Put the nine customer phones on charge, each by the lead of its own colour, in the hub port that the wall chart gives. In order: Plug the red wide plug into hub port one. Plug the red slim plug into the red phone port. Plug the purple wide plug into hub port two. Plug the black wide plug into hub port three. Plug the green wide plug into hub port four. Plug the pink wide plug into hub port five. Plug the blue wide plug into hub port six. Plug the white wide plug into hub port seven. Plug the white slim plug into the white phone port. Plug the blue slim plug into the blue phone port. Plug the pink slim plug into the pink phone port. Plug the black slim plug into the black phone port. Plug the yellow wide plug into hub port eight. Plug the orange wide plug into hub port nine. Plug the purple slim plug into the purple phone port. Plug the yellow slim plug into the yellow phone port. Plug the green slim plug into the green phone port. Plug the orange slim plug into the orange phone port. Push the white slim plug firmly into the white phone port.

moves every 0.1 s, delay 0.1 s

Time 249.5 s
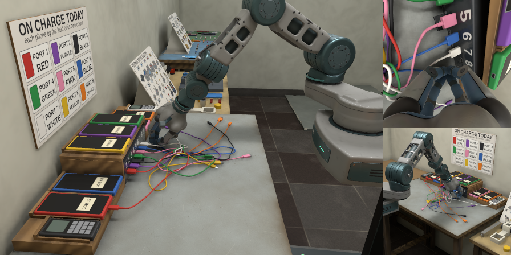C525 R468624496447582522474459588000t500492660i510500660m500507659r484500659e547515483

R504499518500505500500
R504500517500505500500
R504501516500505500500
R503502514500504500500
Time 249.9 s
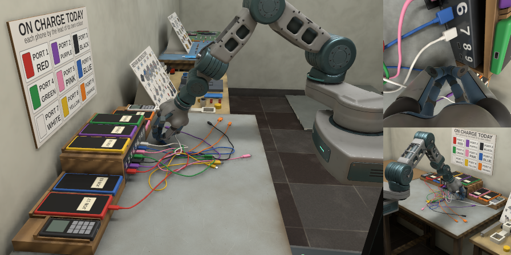C525 R470623504449582526481460589000t500492660i510500660m500507659r484500659e548514486

R502502510500503500500
hold
hold
hold
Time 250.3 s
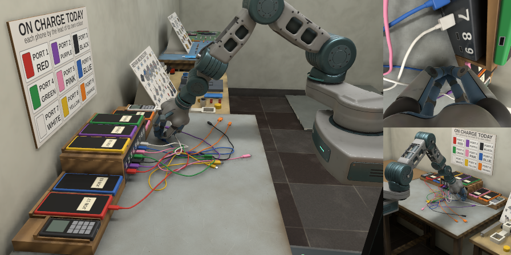C525 R471624507450582528484460590000t500492660i510500660m500507659r484500659e548515488

Rt500527481i461500470m500465472r537500474
Rt500510491i481500486m500485487r521500487
Rt500490498i507500497m500509497r500500497
Rt500484499i516500499m500519500r492500499
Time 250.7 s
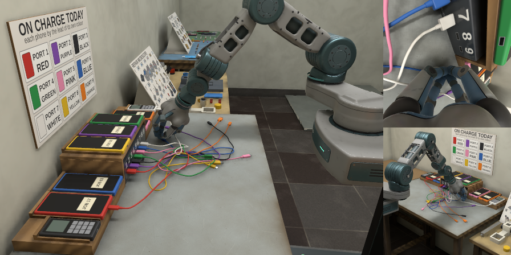C525 R471624507450582528484460590000t500491659i511500660m500507658r484500659e548515488

Rt500483499i513500498m500516500r490500499
Rm500512501
Rr496500500
Rt500499500i501500500
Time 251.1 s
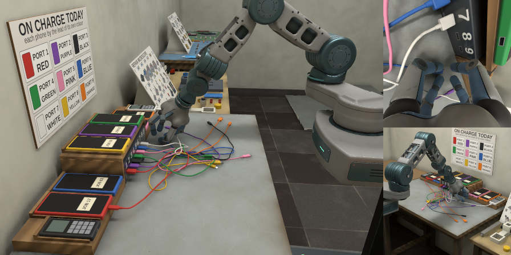C525 R471624507450582528484460590030t500474657i524500657m500523657r475500657e548515488

R500498500t500501500
R500494500
R500489500
R500485500
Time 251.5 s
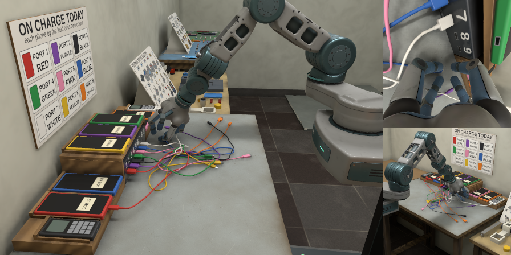C525 R471622507450582528484460590031t500475657i524500658m500524657r475500657e548514488

R500487500
R500493500
hold
hold
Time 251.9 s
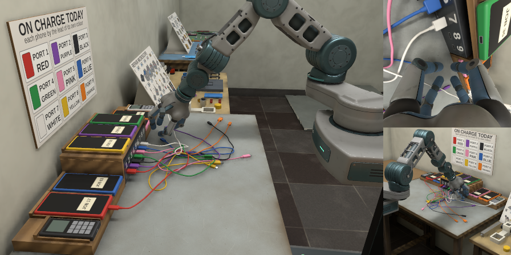C525 R471618507450582528484460590031t500475657i524500658m500525657r475500657e550511488

Ri499500500m500499500
R500498500t500504500i496500500m500496500r504500500
R500496500
hold
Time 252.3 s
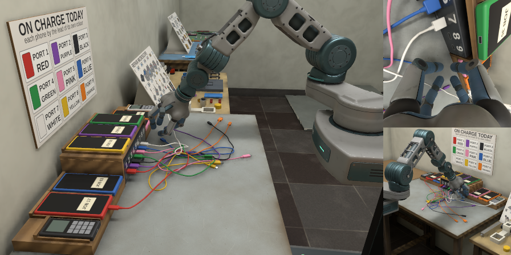C525 R471618507450582528484460590027t500477657i523500658m500523657r477500657e551511488

Rt500504498i491500496m500492497r508500497
Rt500499501i499500500m500499500r501500500
Rt500505498i491500496m500492496r508500496
R501497500t500508496i487500493m500487493r513500493
